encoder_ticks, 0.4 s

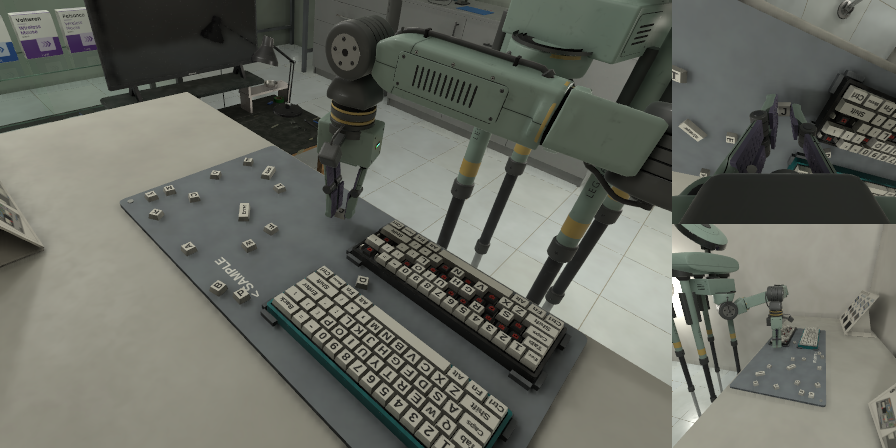R joints -55 102 77 127 -107 -93 79, 590 -65 54, 0 0 -100, -47 88 0, 16. Torso joints 618. Camera 949 334 440, -51 -59 -62, -79 60 8
1419,3208,2922,3488,827,988,2943,16,618

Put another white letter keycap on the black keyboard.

1326,3253,2902,3503,780,1006,2645,13,618
